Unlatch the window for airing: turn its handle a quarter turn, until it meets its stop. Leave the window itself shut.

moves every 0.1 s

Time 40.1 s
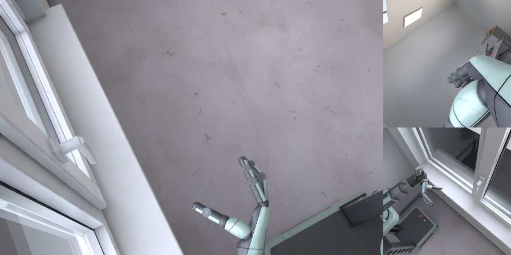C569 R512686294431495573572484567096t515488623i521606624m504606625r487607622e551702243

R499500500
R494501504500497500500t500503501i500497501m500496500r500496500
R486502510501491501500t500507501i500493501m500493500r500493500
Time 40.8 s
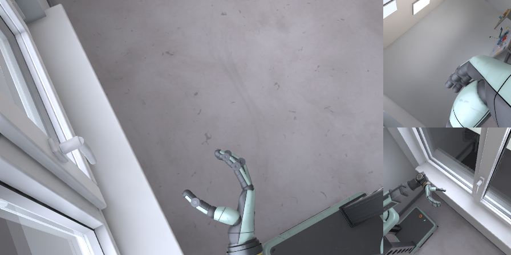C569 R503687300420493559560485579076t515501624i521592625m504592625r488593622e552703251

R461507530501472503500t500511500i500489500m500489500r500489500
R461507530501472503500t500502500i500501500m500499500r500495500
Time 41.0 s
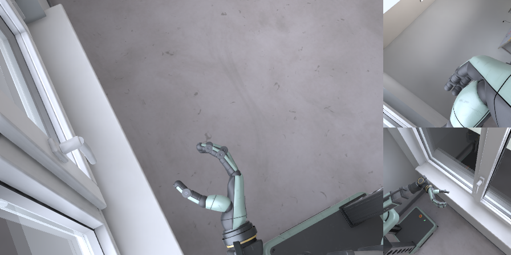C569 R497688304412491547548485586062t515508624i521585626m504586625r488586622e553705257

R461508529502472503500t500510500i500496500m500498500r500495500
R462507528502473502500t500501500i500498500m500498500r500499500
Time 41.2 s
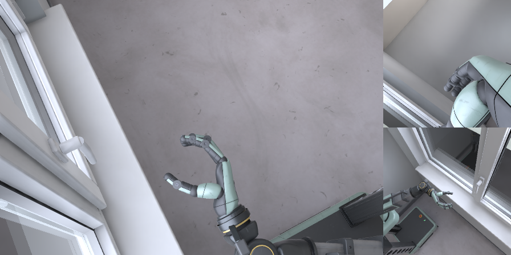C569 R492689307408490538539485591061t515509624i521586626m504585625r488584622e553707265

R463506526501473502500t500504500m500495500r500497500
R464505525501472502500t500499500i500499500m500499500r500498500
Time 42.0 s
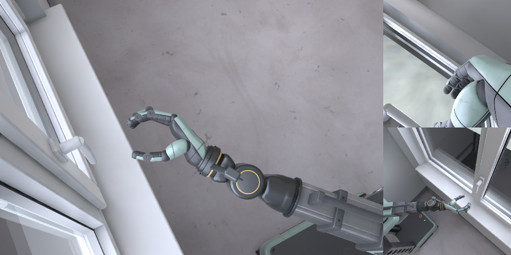C569 R471690318403488479480486597050t515515624i521579626m504580625r488580622e548707295

R477491503495474491500t500499500
R480490500495475489500
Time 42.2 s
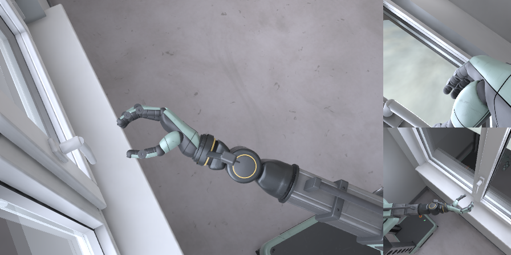C569 R467689318406491466467489594050t515514624i521579626m504580625r488580622e546705301

R484489497495478489500
R488489496496482489500
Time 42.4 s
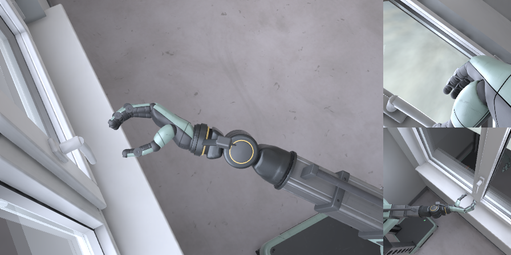C569 R465688318411495455455494589051t515514624i521579626m504580625r488580622e544700306

R492491495497487492500
R495494497498492495500
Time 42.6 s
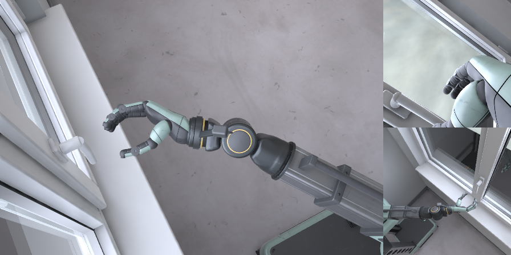C569 R463686317415499447448498585051t515514624i521579626m504580625r488580622e543697310

hold
hold
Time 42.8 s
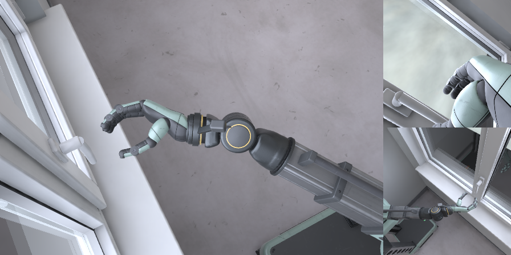C569 R463686316417500445445500583051t515514624i521579626m504580625r488580622e542696311

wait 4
R499499498
hold
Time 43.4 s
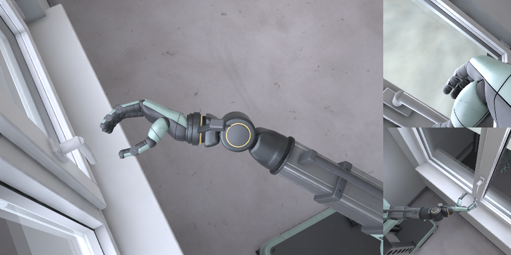C569 R463686316417500445445500583051t515514624i521579626m504580625r488580622e542695311

hold
R499499499
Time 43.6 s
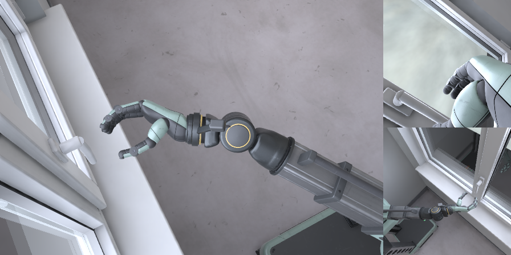C569 R463686316417500445445500583051t515514624i521579626m504580625r488580622e542695311

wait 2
R490504495
R481510491
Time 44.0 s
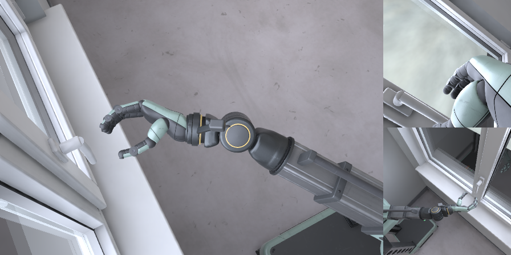C569 R462686316417500445445500583051t515514624i521579626m504580625r488580622e542695311

R472516486
R468519484t500502500i500498500m500498500r500498500
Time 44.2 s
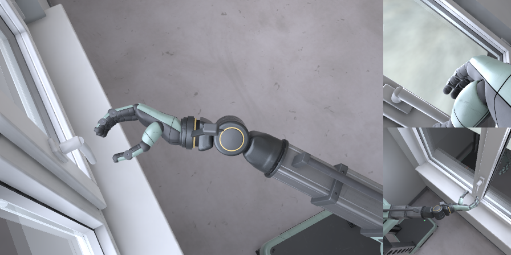C569 R459688314417500444444500583051t515514624i521579626m504580625r488580622e538697309

R469518483t500505500i500494500m500495500r500495500
R471514483t500508500i500491500m500491500r500491500
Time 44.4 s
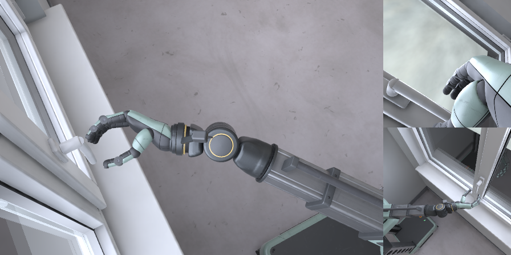C569 R454691312417500444444500583047t515516624i521577626m504578625r488578622e534699308

R476511485t500511500i500490500m500490500r500490500
R482507488t500511500i500494500m500489500r500489500
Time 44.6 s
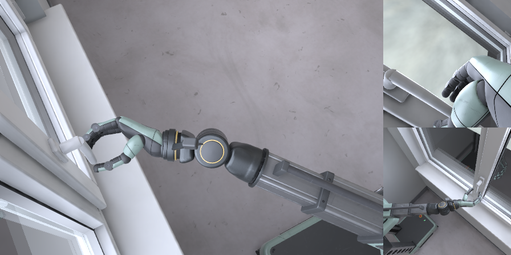C569 R450693309417500445445500583035t515521624i521571626m504571625r488572622e530701306

R488504492t500508500i500494500m500495500r500495500
R493501495t500503500i500495500m500496500r500496500
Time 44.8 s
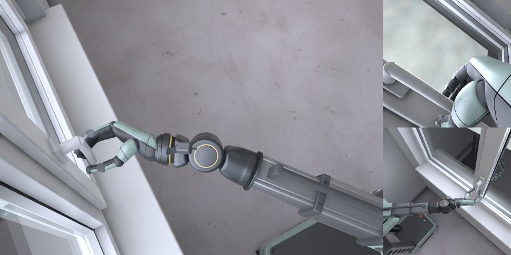C569 R448694308417500445445500583024t515528624i521567626m504566626r488566622e528702305

Rt500499500i500498500
Rt500504499i500496499m500497499
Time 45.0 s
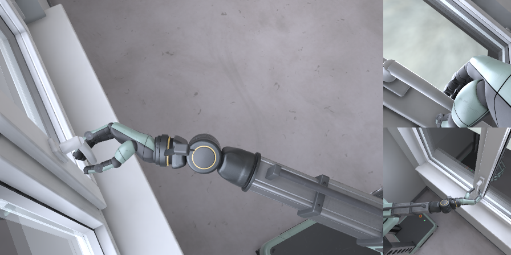C569 R447694308417500445445500583022t515528624i521564626m504565626r488565622e527702304

Rt500501500i500499500m500499500
Rt500502500i500498500m500499500
Rt501504499i500497499m500498500
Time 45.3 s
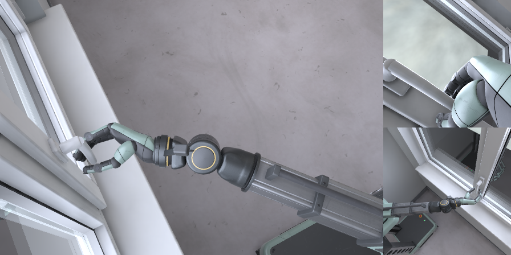C569 R447694307417500445445500583018t515530624i521563626m504564625r488565622e527702304

Rt500500501i500501500m500501500
R499500500t500499500m500501500
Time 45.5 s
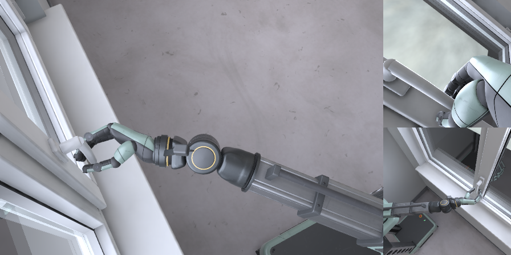C569 R447694307417500445445500583015t515532624i521561625m504563625r488565622e527702304

R497499504501500500500
R494499510502500501500t500499500
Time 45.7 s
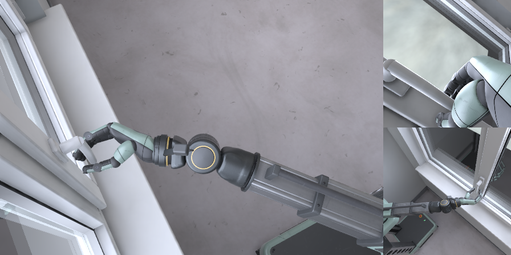C569 R446694308417500445445500583019t515530624i521564625m504564625r488565622e527702304

R492498515506500503500
R490497519510500505500
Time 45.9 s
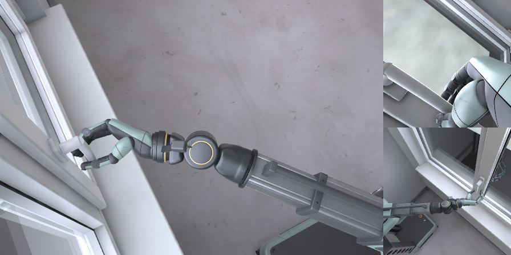C569 R445694310417500444444497583022t515527625i521564625m504564625r488565622e526702306

R489495521515500508500
R487493525519500510500t500505499
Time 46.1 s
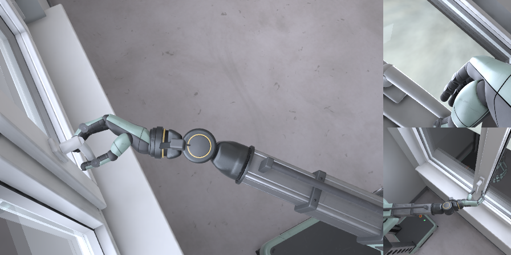C569 R444693311417501444444491583029t515520626i521564625m504564625r488565622e524703308

R485491528522501512500t500512499
R483489530524501513500t500520498
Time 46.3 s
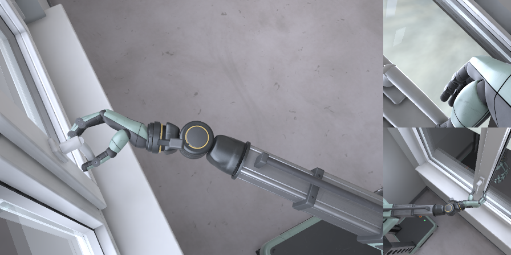C569 R443691314417503444445476580044t516505625i521564625m504564625r488565622e522704311

R482487531525501513500t500530497
R481485531525501513500t499540496
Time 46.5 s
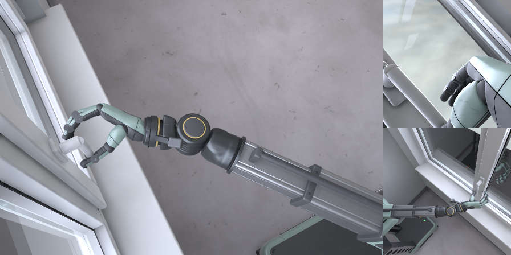C569 R441690317417504445448462576047t516502625i521564625m504564625r488565622e520705315

R481483529525501513500t500546494
R482481526525500513500t500550492
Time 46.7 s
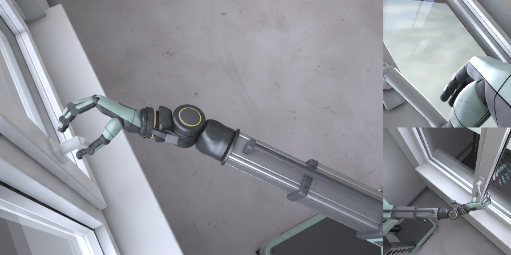C569 R440688320416506446451449571044t514505625i521564625m504564625r488565622e518705319

R483479523525500513500t501553490
R483478521524500513500t502551489
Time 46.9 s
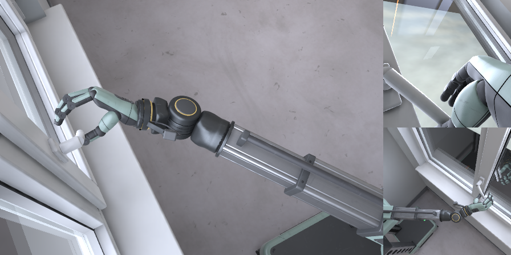C569 R438685323416507447455437563035t513514625i521564625m504564625r488565622e515705323

R484476518524500513500
R484475515524500514500t503541490
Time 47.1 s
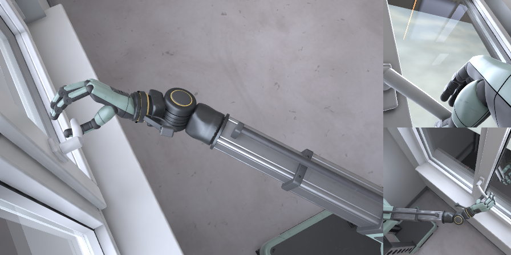C569 R437683325415508448459427555028t513521625i521564625m504564625r488565622e512705327

R485473513525500514500t503537490
R486472511525500514500
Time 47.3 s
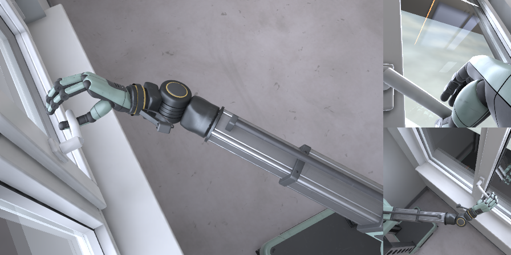C569 R435680326415509449465418545026t513523625i521564625m504564625r488565622e510704331

R488471509525500513500t503534491
R490470508525500513500t503533491
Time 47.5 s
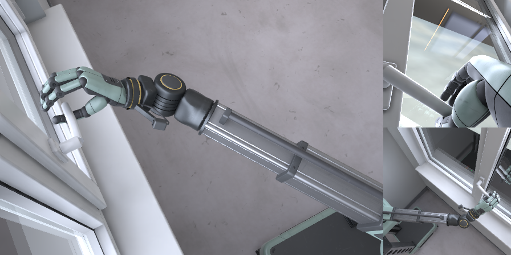C569 R434678327414509450469412537024t513525624i521564625m504564625r488565622e507702334

R493468506525499513500
R495467504525499513500t502530492
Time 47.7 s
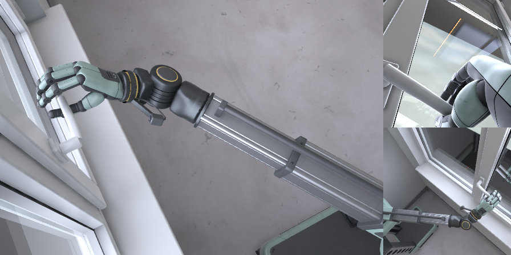C569 R433673328413509452477405523023t514526624i521564625m504564625r488565622e505700337

R496467502524499512500
R498469501522499510500t501529492
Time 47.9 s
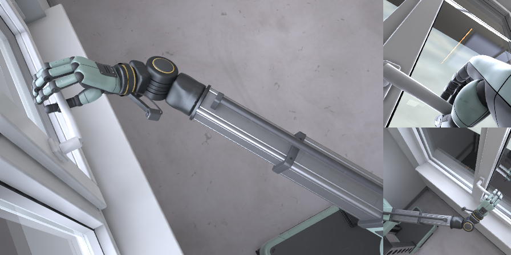C569 R433670329412510453483402511022t515527625i521564625m504564625r488565622e503697340

R499472499518499508500t501528492
R499475498514499506500
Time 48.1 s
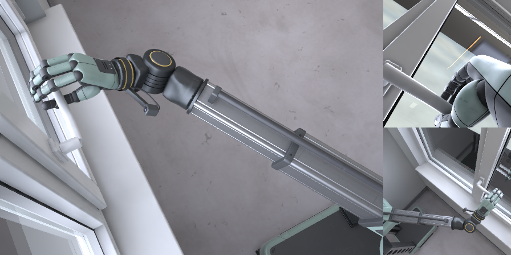C569 R433667329412510454488401502022t516527625i521564625m504564625r488565622e501694342

R499478498509499504500
R499481498506499502500
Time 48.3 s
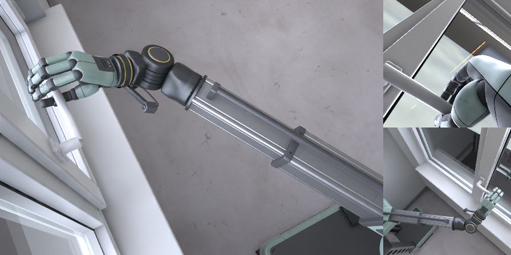C569 R433666329412510454490401498022t516527625i521564625m504564625r488565622e500693343

R500484498t499528492
hold
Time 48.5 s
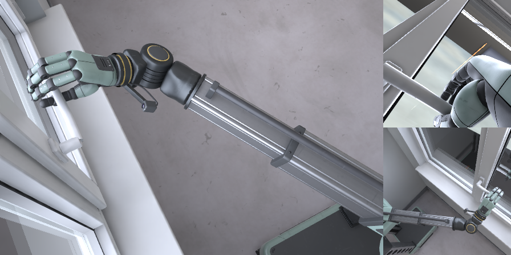C569 R433666329412510454491400496024t516525625i521564625m504564625r488565622e500692344

hold
Rt498530492
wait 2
R499490498t497526493i500505500m500505500r500505500
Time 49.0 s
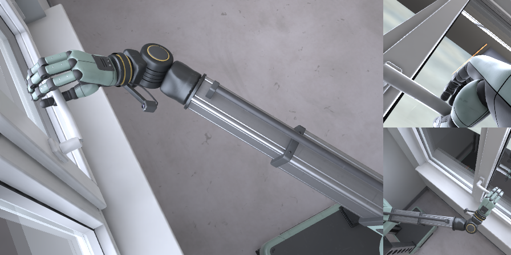C569 R433665329412509454491400496025t516524625i521564625m504564625r488565622e500692344

R497494497t497522494i500509500m500509500r500509500
R497499497t496518495i500511500m500511500r500510500
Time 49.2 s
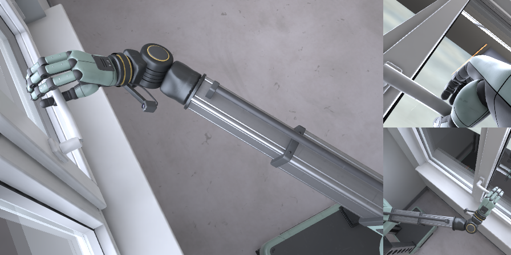C569 R433665328412509454491400496030t515524625i521568626m504568625r488569622e500692344

R497505497t496513497i500512500m500512500r500511500
R499508499t496505498i500511500m500511500r500511500
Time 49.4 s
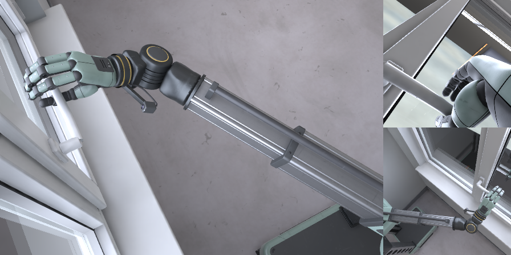C569 R432666328412509454491400496033t513528624i521576626m504576625r488576622e499693344

R503510501t497496500i500511500m500511500r500512500
R511509505t499485502i500511500m500511500r500512500
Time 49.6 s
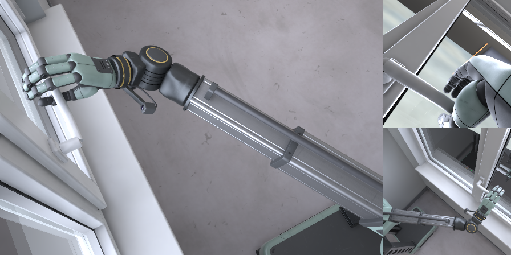C569 R432667328412510454491400496038t511529623i521583626m504583625r488583622e499694344

R520506509t502475502i500511500m500511500r500511500
R533501514t504473501i500511500m500511500r500511500
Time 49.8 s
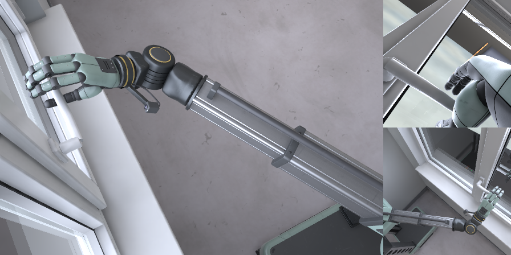C569 R434669329412510454491401495058t511516625i521590626m504590625r488591622e501695345

R545497518t504477500i500509500m500511500r500511500
R556494520t502482498i500510499m500511500r500511500
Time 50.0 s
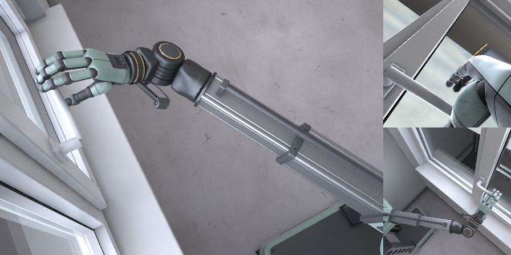C569 R440669332412511454490401495082t514499625i521597626m504597626r487598622e507695347

R564492520t501488498i500508499m500510500r500509499
R568491517i500506499
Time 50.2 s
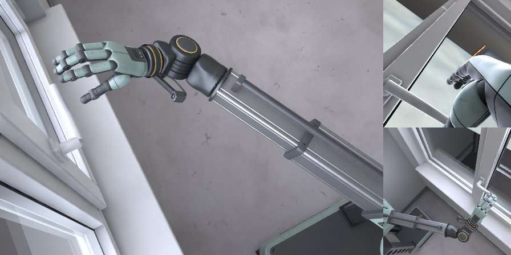C569 R449668335412511454490401495096t515491624i521603625m504604626r487604622e515694349

R568492514
R560493510r500501500
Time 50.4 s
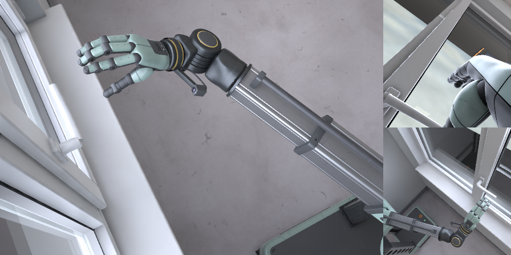C569 R460667338412511454490401495096t515488623i521605624m504606626r487606621e525693351

R549494507
R532496504
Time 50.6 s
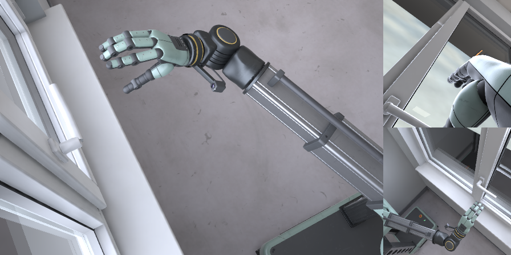C569 R467666339412511454490401495096t515488623i521605624m504606626r487607621e533693352

R517497501
hold
